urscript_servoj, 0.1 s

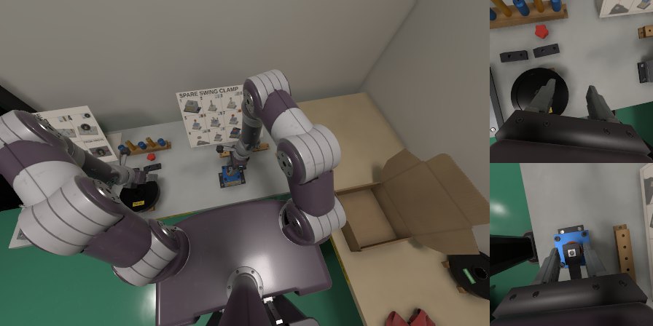R joints -14 37 37 99 89 21 17, 380 -24 133, 1 37 -93, 100 0 1, 45. L joints 35 25 43 102 99 19 27, 395 335 172, 36 -14 -92, -35 -94 1, 60. Torso joints 904. Base. Camera 5 -11 900, 45 -9 -89, -20 -98 0
servoj([-0.2496, 0.6443, 0.6471, 1.7258, 1.5476, 0.3677, 0.2963]) # right
rq_move(133) # right
servoj([0.6093, 0.4364, 0.7427, 1.7887, 1.7341, 0.3316, 0.4675]) # left
rq_move(91) # left
set_torso([0.904])
set_base([0.000, 0.000, 0.0000])

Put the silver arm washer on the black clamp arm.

servoj([-0.2504, 0.6403, 0.6402, 1.7342, 1.5407, 0.3673, 0.3043]) # right
